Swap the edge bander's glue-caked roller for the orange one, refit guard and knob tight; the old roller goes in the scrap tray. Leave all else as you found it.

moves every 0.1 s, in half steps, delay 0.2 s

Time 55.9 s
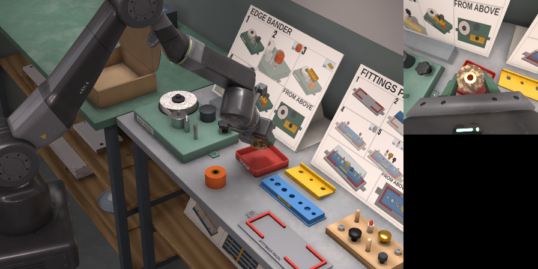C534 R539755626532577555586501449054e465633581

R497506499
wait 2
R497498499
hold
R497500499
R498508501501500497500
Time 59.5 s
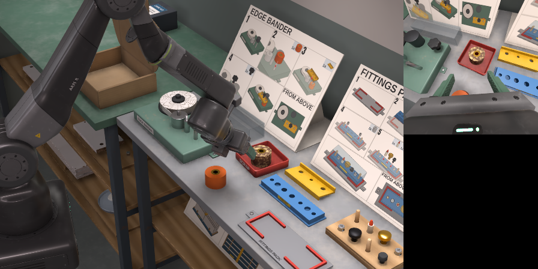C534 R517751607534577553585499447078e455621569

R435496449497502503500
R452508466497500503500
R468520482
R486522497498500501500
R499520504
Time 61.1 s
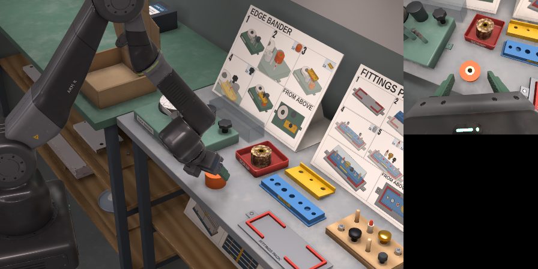C534 R504762601533580550584500446078e459624567

R507528514
R503514509
R501506504
hold
R497498499501500502500
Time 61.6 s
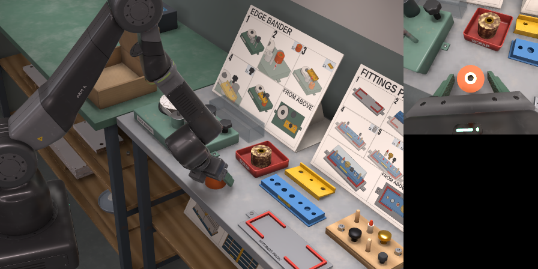C534 R507768605533580550584500446078e465630570

R498498501501500502466
hold
hold
hold
R497498499
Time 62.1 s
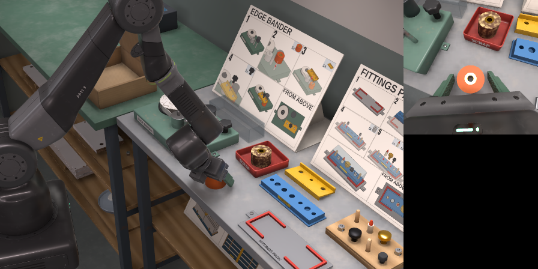C534 R507768605532580551584501446072e465630570

hold
hold
hold
R499482498
R498462501
R495434508499498498500
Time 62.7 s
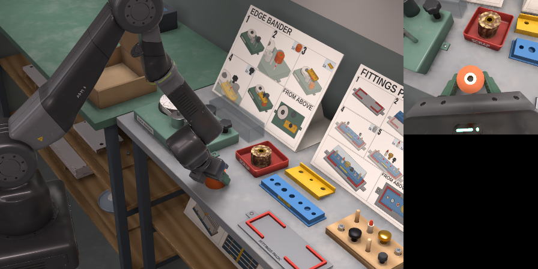C534 R507767605532580551584501446055e464629570

R492416518499496498500
R483420542500490500500
R475436571500482500500
R471458589500478500500
R466472595500478500500
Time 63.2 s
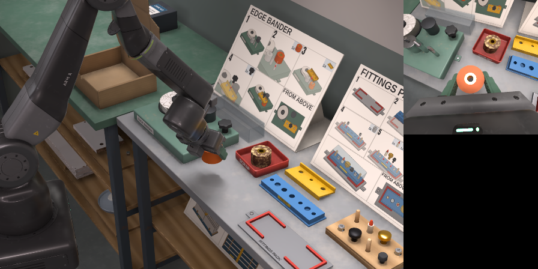C534 R503748614528580553588500453055e447616574

R464476596500478500500
R464478594500476500500
R469486579502480499500
R477494559502484499500
R486506533
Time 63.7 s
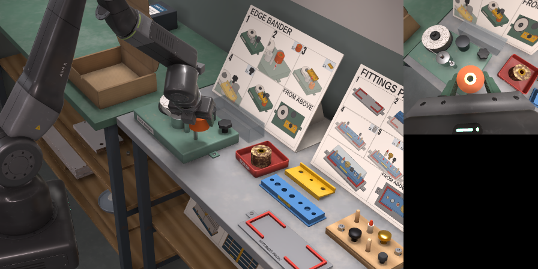C534 R494743640517580557596500472055e439616585

R493516511
R498514501
R499506498
R499500496500498500500
hold
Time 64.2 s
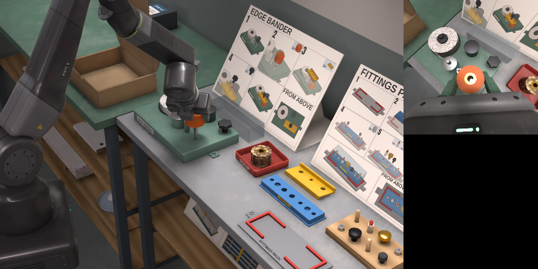C534 R493746645514580558597500476055e441618588

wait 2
R497498499
hold
R499500498
R499504498502502499500
R499506498
R499506498
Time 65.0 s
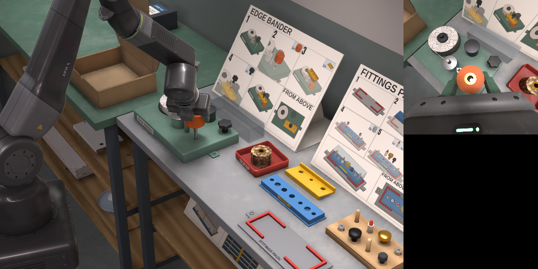C534 R493747645514580558597500476055e442619588

R499506498
R497506499
hold
hold
R499498496
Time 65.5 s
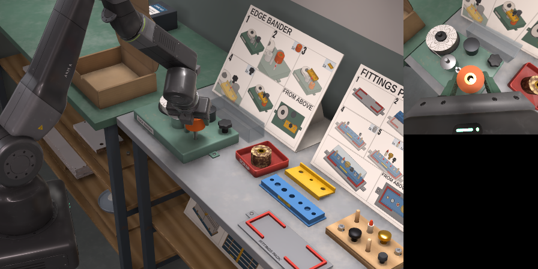C534 R493749645515580558597500476055e443620589

hold
hold
R497508499
R497520499
R499532498
R499538498
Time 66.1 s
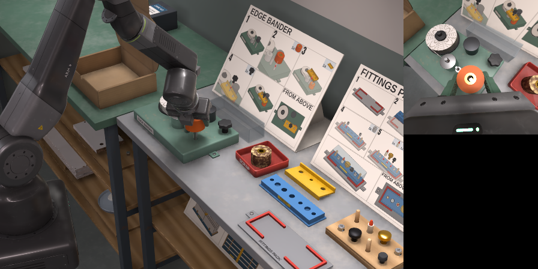C534 R492751645515580558597500476055e445621590

R497532499
R497520499
R499510496
R499506498
R499502498
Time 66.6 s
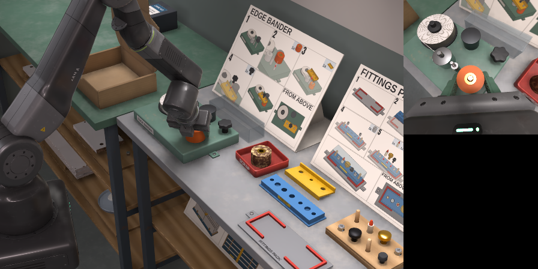C534 R493759645515580558597500476055e450626593

hold
hold
R497502499500500500515
hold
hold
hold
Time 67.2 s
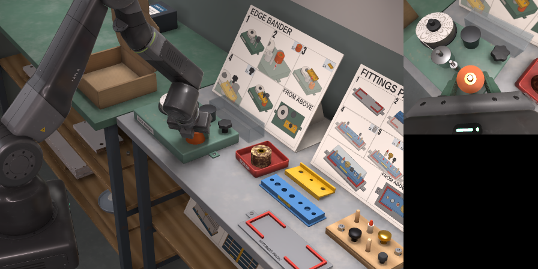C534 R493760644514580558597500476055e450626593

hold
R499498498
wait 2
R497484492
R496468484
R501450472498496501500
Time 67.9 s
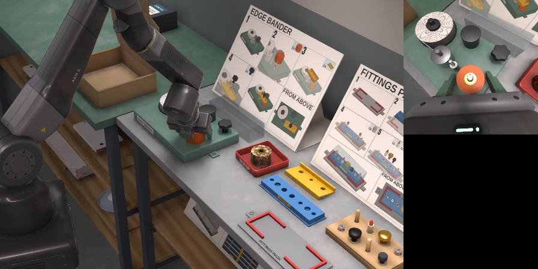C534 R492760644514580558597500476070e450626592

R510442464496492501500
R536460459490486502500
R563486456482478504500
R580502456479474506500
R584506455478472504500
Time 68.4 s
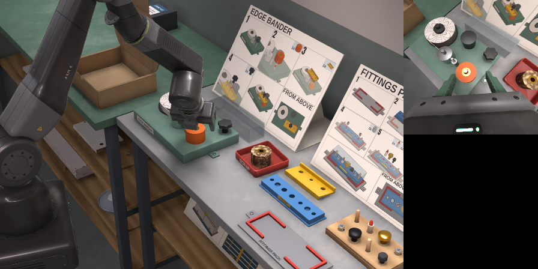C534 R498749636508583555599501484070e448621585

R582506456479472501500
R582506456479472501500
R584506455479472501500
R586506454478474499500
R586504454478474497500
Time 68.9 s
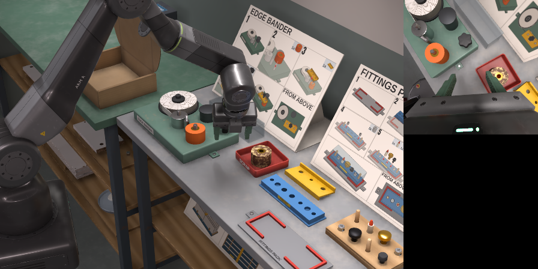C534 R522750624492593537599504511070e462632585

R586504456479472495500
R588506455479472495500
R587506453479472495500
R587504453478472493500
R586504456480474492500
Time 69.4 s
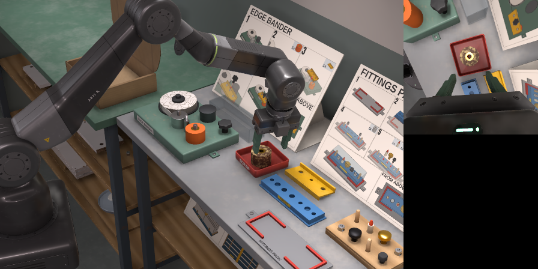C534 R546752611488598514593506536070e476649586

R574514463484478491500
R557522471487482492500
R532524484492490496500
R511522494497496499500
R499516498499498498500
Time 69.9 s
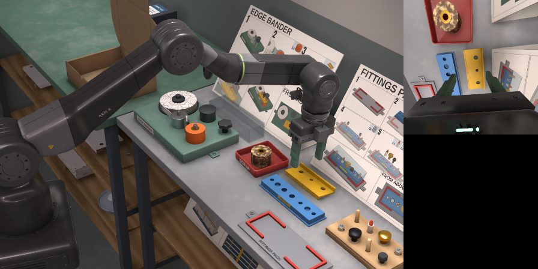C534 R567756602493600496584508554070e485667587

R497506499
R498502501
hold
hold
hold
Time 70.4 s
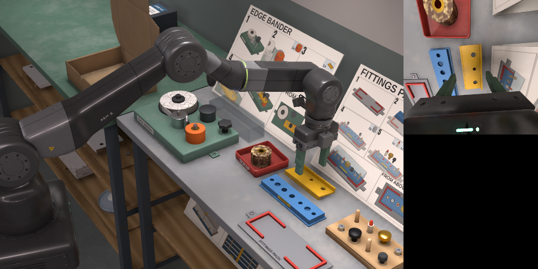C534 R567759601493600496583508555070e486668587

R497508499
R497522499
R497536499500502500500
R498540501
R500534500
R499520498
